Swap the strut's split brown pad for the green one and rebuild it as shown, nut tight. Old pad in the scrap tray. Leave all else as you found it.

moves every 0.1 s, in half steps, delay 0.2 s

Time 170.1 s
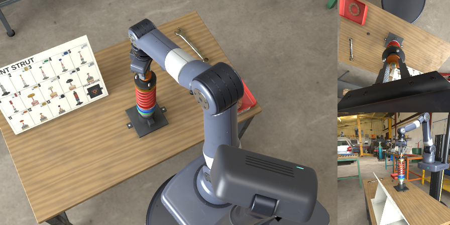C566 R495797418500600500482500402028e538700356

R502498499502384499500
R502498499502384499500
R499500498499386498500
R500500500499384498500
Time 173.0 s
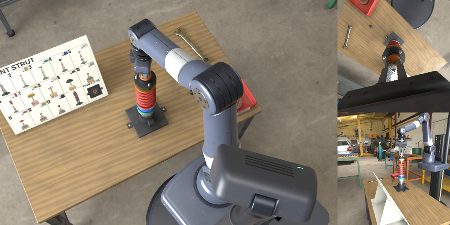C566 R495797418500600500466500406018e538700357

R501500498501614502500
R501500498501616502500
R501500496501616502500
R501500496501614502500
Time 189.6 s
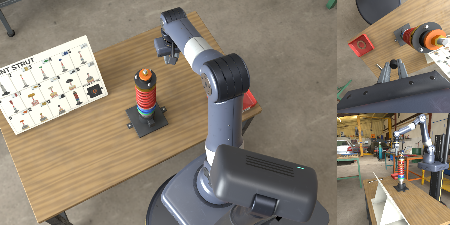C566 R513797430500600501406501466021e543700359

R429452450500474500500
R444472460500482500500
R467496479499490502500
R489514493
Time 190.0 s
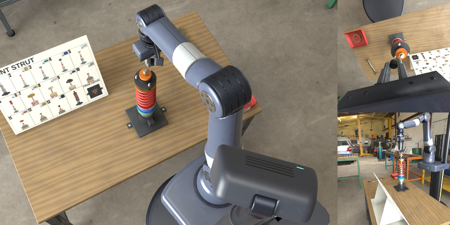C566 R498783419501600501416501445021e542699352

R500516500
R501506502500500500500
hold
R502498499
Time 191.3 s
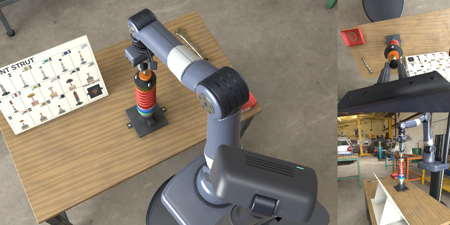C566 R495785418500600500418500443021e541699353

R504524499
R504524499
R502522499
R500516500
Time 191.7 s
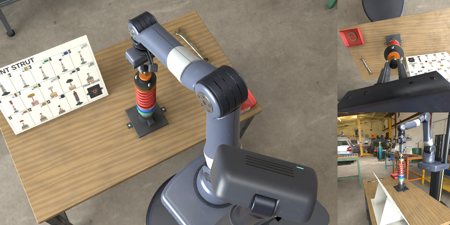C566 R495790418500600500418500443021e540699354

R502514499
R502514499
R502514499
R502516499
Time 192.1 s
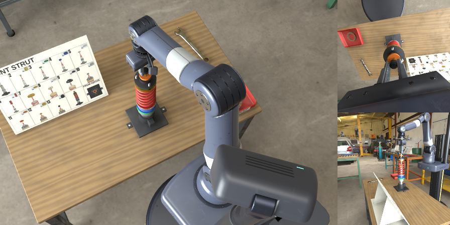C566 R495793418500600500418500443021e539700355

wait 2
R502510499
R502506499
R502500499
R502496499
hold
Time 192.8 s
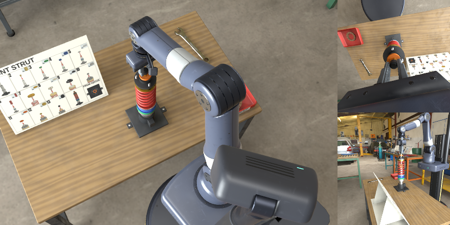C566 R495793418500600500418500443021e539700355

hold
R502498499
R502500499500500500511
hold
hold
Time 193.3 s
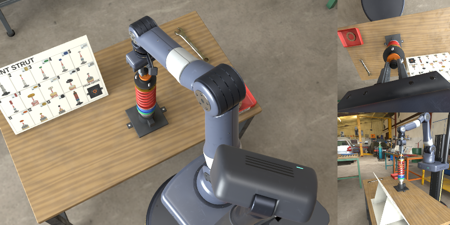C566 R495793418500600500418500443022e539700355

R502500499
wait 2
R502486499
R502472499500500500540
R507466494500500500540
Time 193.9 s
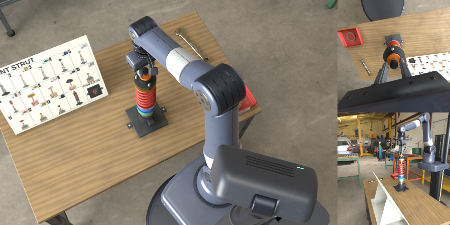C566 R495792418500600500418500443032e540700355

R514468483500500500540
R527466463500500500540
R541462442500500500540
R551458424500500500540
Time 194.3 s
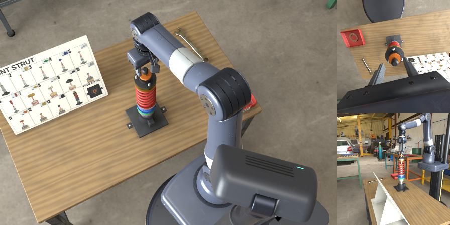C566 R498786414500600500418500443062e543698349

R555458419500500500539
R556458421
R552462428
R540472446
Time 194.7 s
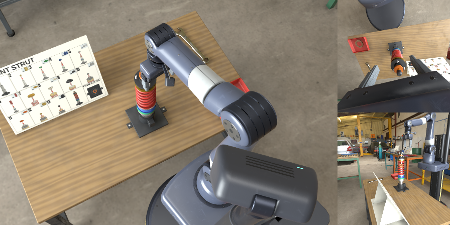C566 R509777397499600501418500443098e556695331

R526482467
R511492486
hold
R500500500
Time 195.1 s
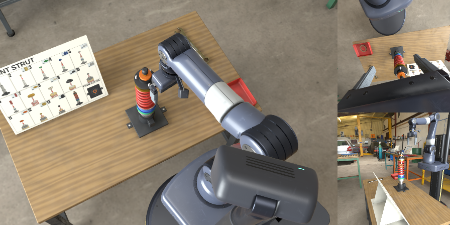C566 R515772389499600501418500443110e563696322

hold
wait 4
R501500502
hold
hold
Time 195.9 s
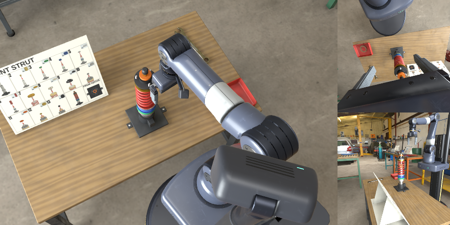C566 R515772389500600500418500443110e563696322

hold
hold
hold
hold
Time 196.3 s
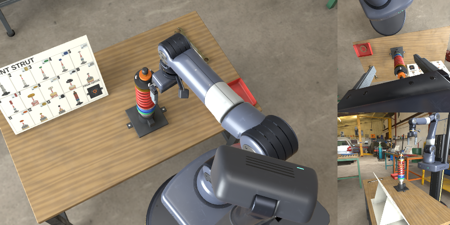C566 R515772389500600500418500443110e562696322

hold
hold
hold
hold
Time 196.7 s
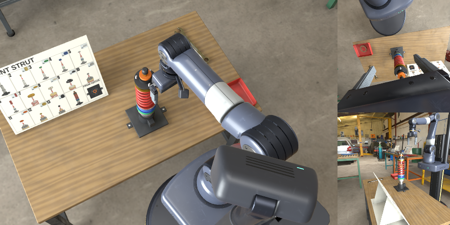C566 R515772389500600500418500443110e562696322

done
